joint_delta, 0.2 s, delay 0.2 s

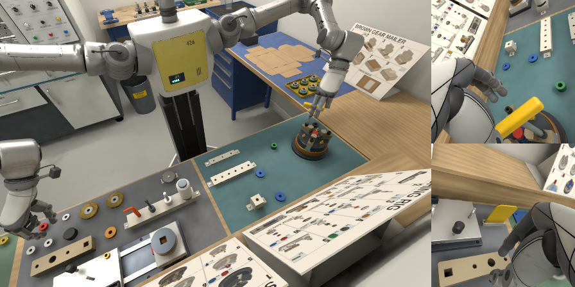R joints 54 112 -73 106 -112 49 -109, 474 -614 170, 0 1 -100, 71 -70 0, 10, tips 16 33 135, 17 71 136, 7 47 81, -11 43 71. L joints 54 99 -56 121 117 -48 -34, 522 395 210, 2 3 -100, -49 87 2, 80, tips 11 -3 134, 26 -99 136, 6 -99 135, -11 -44 71. Torso joints 770. Camera 897 -240 732, -60 27 -75, 47 88 -6

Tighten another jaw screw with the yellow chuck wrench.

R500500500500500499500501t500500500i500500500m500500500r500500500 L542461470461498486513501t500500500i500500500m500500500r499500500
